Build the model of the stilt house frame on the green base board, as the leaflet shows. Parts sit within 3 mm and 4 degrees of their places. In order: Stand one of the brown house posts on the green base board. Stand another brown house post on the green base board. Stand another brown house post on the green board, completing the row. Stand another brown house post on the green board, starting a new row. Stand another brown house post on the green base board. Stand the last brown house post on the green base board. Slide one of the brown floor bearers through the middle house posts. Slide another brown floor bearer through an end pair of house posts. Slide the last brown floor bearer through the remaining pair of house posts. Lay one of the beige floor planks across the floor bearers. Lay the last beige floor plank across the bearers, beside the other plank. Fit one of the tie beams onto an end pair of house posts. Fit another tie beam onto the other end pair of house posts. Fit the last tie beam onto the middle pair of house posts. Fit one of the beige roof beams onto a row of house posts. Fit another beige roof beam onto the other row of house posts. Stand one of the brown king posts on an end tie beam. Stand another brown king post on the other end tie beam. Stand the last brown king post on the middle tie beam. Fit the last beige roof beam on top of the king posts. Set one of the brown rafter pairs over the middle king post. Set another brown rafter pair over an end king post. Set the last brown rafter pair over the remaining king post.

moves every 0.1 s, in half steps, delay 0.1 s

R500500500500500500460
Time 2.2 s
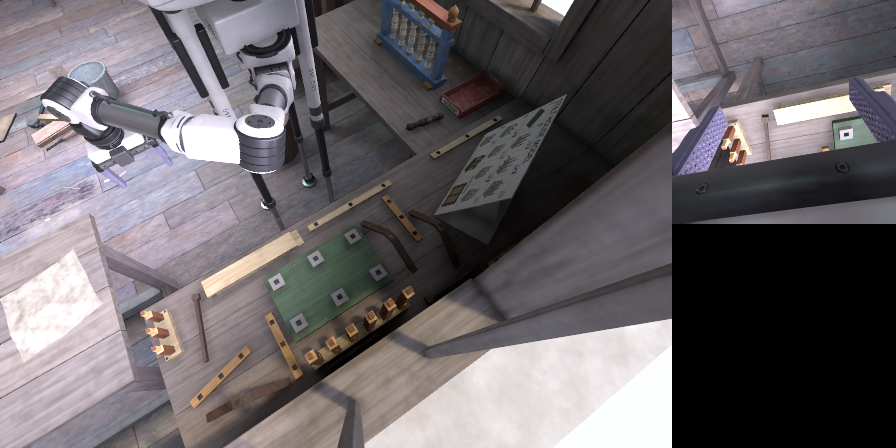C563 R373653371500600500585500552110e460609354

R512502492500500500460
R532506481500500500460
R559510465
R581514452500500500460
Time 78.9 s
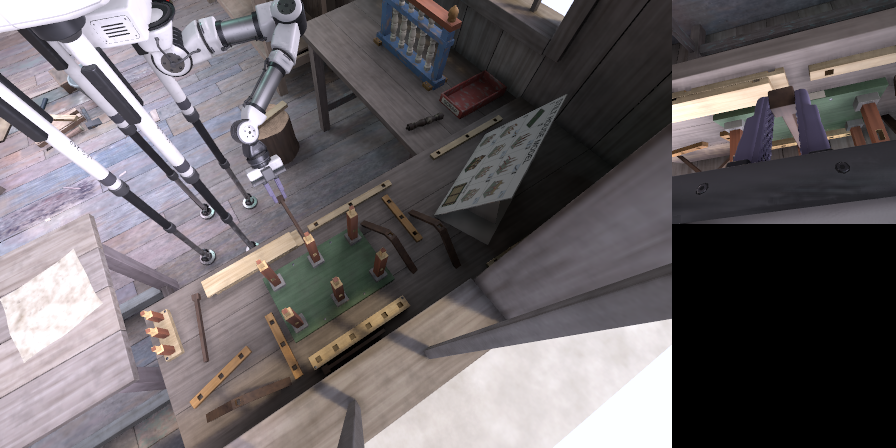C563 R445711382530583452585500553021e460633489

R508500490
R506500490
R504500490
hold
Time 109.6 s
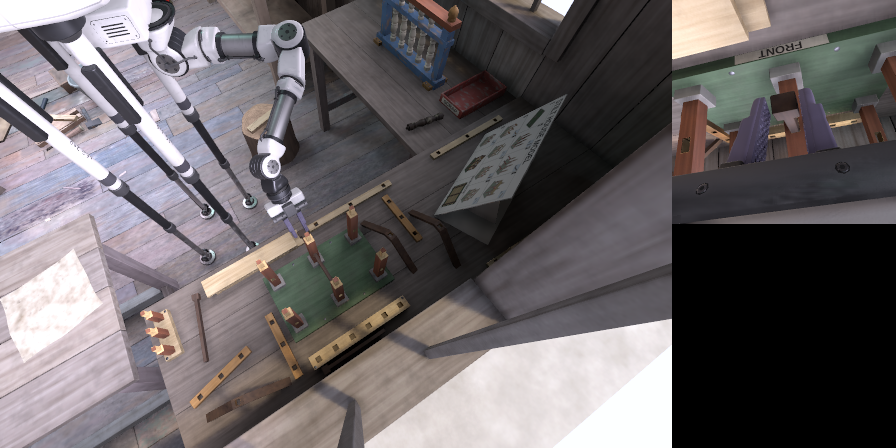C563 R462711353530584454584500554028e462636465

hold
hold
hold
R496502508
R492502516
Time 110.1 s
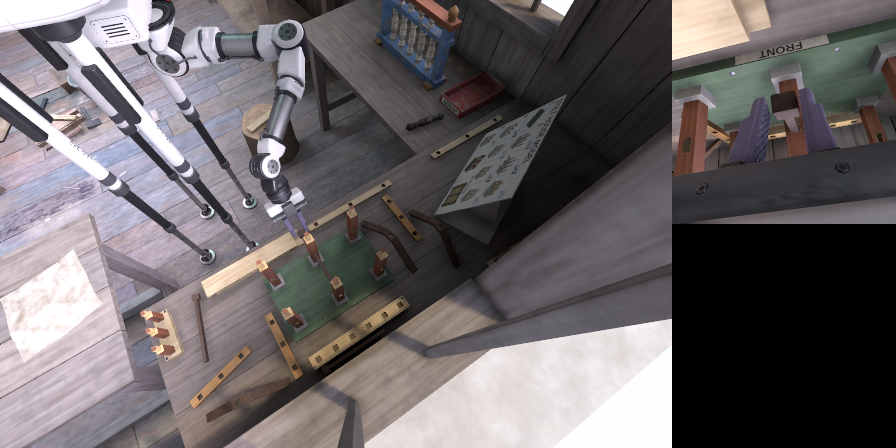C563 R462711354530584454584500554028e463636465

R494500514
hold
hold
hold
hold
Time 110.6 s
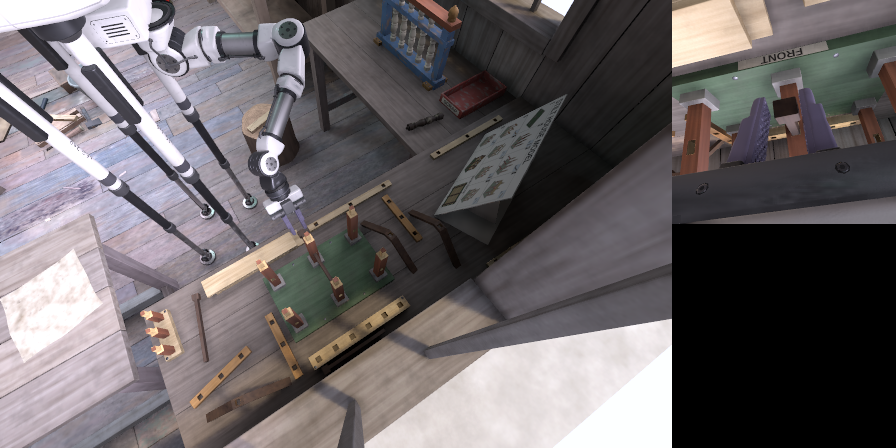C563 R461711355530584454584500554028e463636467

R504500492
R508498486502500502500
R508498482
R508496484502498502500
R504498490
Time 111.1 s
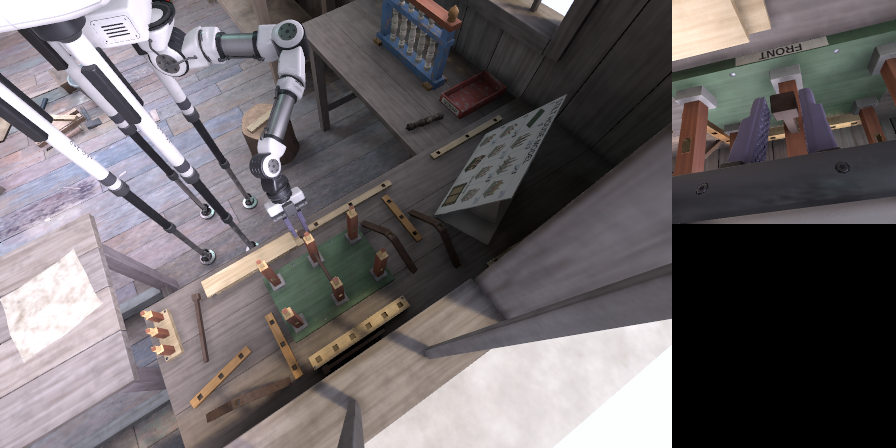C563 R462711353529584455584500554028e462636464

R504498496502500500500
hold
R500500500500500500500
R500500500500500500472
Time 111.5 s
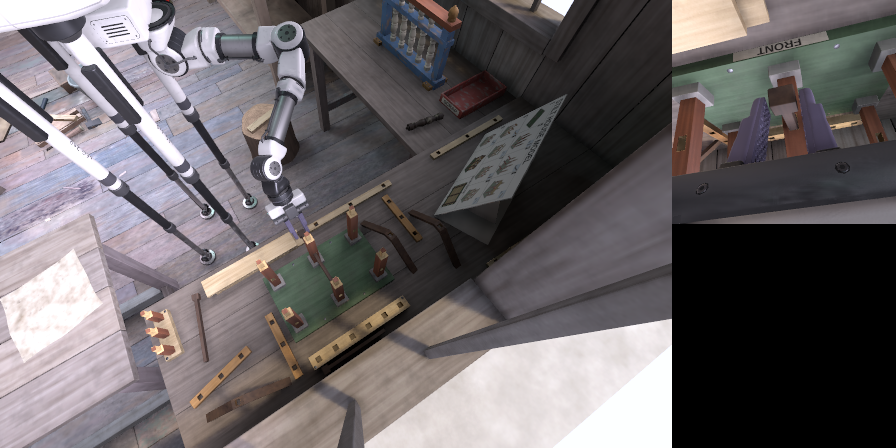C563 R463711352529585456584500554028e462636463

hold
R500500500
hold
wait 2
R494502514500502500497e500494510
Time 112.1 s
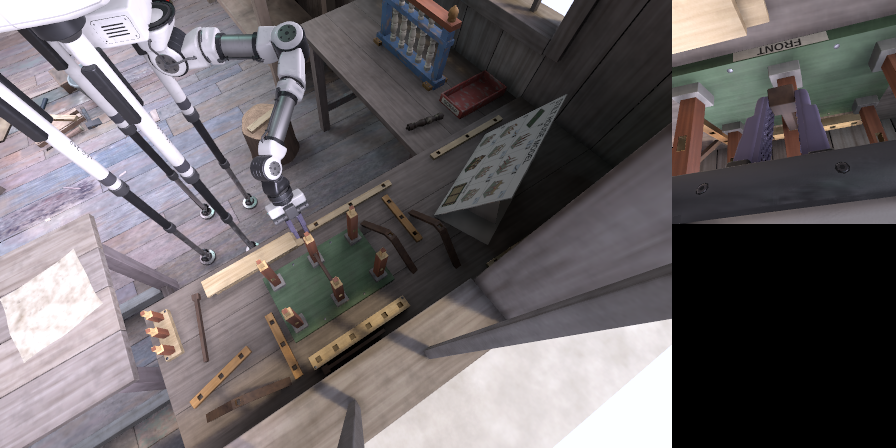C563 R463711352529585456584500554021e462636463

R488504524e500490518
R490504520e500494514
R494500510500500502510e500496506
R500498502500500500507e500498500
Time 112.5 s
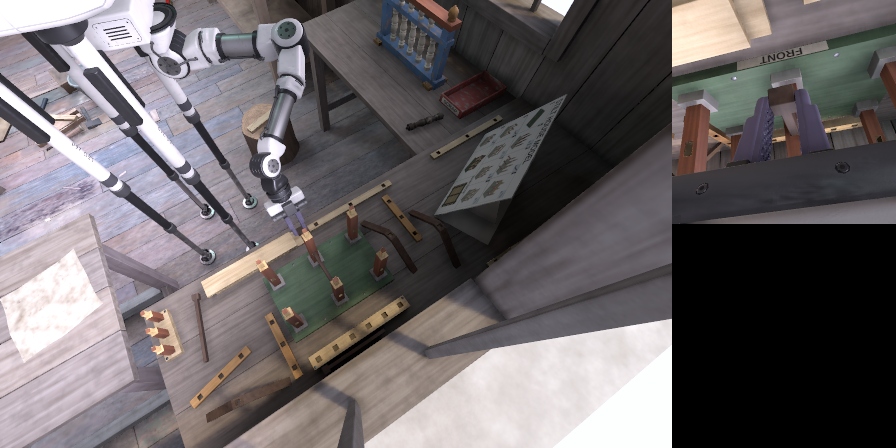C563 R461711355528585455585500553028e462635466

R500502500e500500498
Re500502498
hold
hold
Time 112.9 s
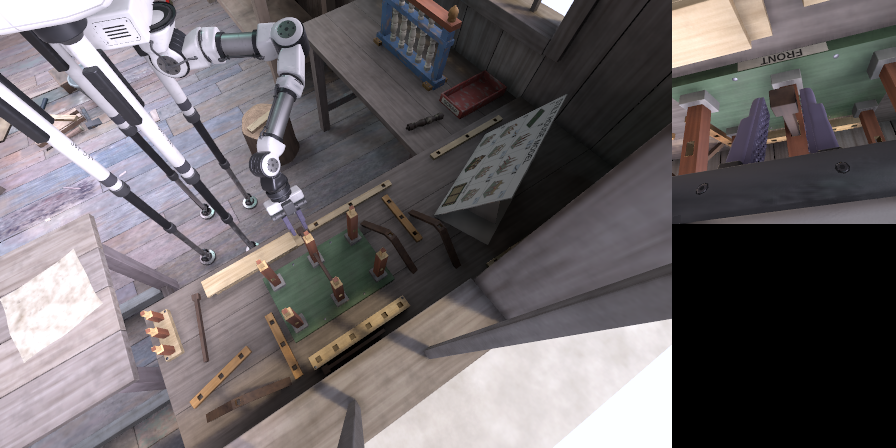C563 R461711355528585455585500553028e462635466

hold
hold
hold
hold
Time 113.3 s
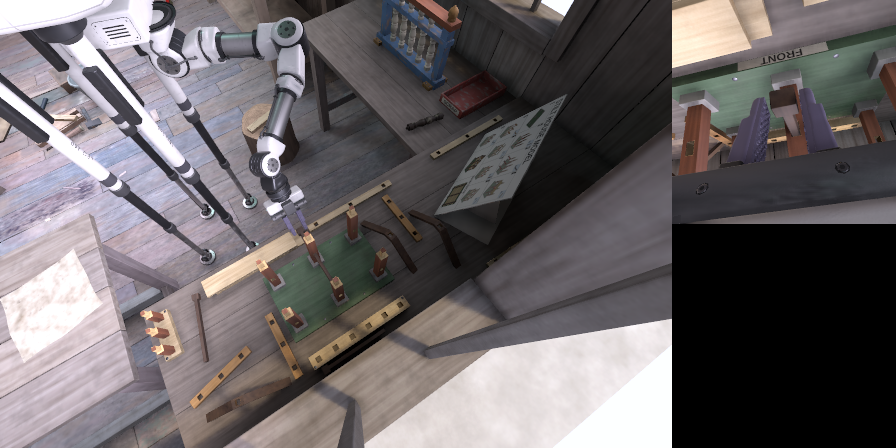C563 R461711355528585455585500553028e462635466

hold
hold
R500500500500500500472
hold
